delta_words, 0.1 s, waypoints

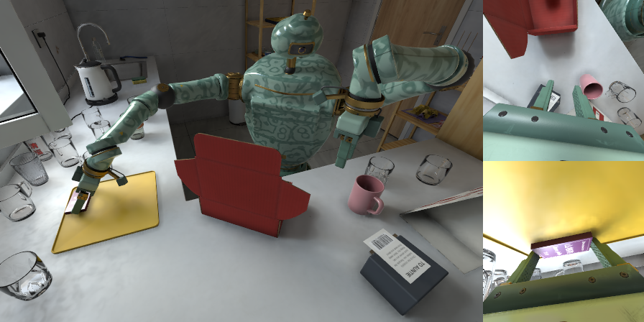R -529 548 518, -59 79 -16, 26 0 -96, 99. L 239 323 429, 1 100 0, 64 -1 77, 38. Base. Camera 1369, 0 61 79, 100 1 0

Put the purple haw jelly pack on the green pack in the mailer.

R right 18 up 33 away 8 tipaway 0 close 10 L left 1 cw 1 B500500500
